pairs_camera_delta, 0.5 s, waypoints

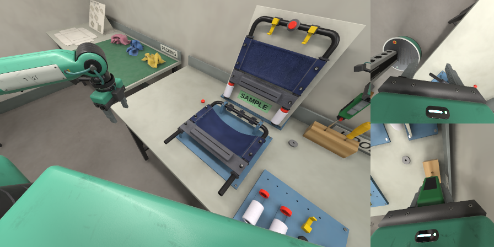R 712 -64 595, 0 63 78, 70 -55 45, 42. L -258 -44 550, 0 63 78, 27 -75 61, 72. Base. Head 15 51. Camera 1449, 0 -63 -78

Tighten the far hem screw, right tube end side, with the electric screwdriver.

R: position x=-66 y=-10 z=-56 rotation rx=+0.0 ry=-5.3 rz=-6.6 grip=-10 | L: position x=+0 y=+0 z=+0 rotation rx=+0.0 ry=+0.1 rz=-0.1 | base forward=+0 left=+0 turn_left=+0.0
